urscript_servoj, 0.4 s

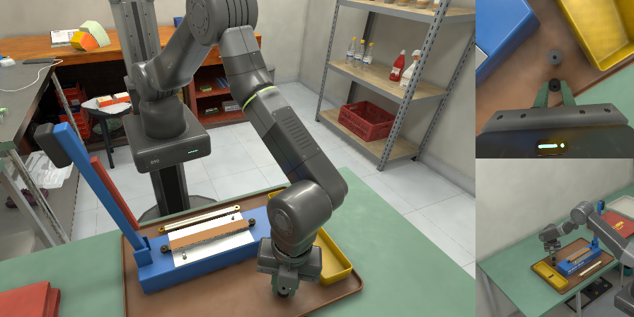R joints -12 65 58 0 57 50, 704 75 30, 0 0 -100, 61 79 0, 23. Torso joints 484. Base. Camera 928 -133 573, -73 35 -59, 44 90 -1
servoj([-0.2158, 1.1319, 1.0122, 0.0008, 0.9946, 0.8745])
rq_move(201)
set_torso([0.484])
set_base([0.000, 0.000, 0.0000])

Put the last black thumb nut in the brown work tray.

servoj([-0.2153, 1.1320, 1.0112, 0.0009, 0.9960, 0.8738])
rq_move(162)
